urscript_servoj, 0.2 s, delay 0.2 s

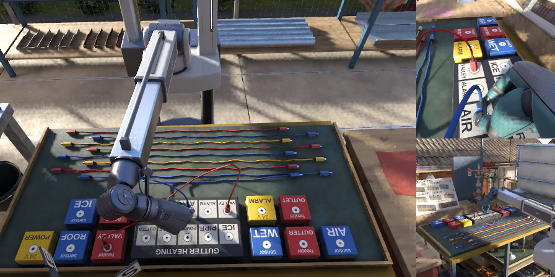R joints 7 94 294 45 -104 -45, 758 62 82, -53 24 -81, 52 85 -8, 0, tips 16 39 122, 16 62 122, 8 33 70, -7 29 63, -17 31 56. Torso joints 575. Base. Camera 1146 102 849, -64 4 -77, 6 100 0
servoj([0.1161, 1.6350, 0.294, 0.7898, -1.8107, -0.7797])
rq_move(255)
set_thumb([0.016, 0.039, 0.122])
set_index([0.016, 0.062, 0.122])
set_middle([0.008, 0.033, 0.070])
set_ring([-0.007, 0.029, 0.063])
set_little([-0.017, 0.031, 0.056])
set_torso([0.575])
set_base([0.000, 0.000, 0.0000])

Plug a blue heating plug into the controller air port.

servoj([0.1024, 1.6533, 0.275, 0.7147, -1.7351, -0.8600])
set_thumb([0.017, 0.053, 0.117])
set_index([0.018, 0.049, 0.119])
set_middle([0.007, 0.032, 0.069])
set_ring([-0.008, 0.029, 0.062])
set_little([-0.016, 0.031, 0.056])
set_base([0.000, 0.000, -0.0001])
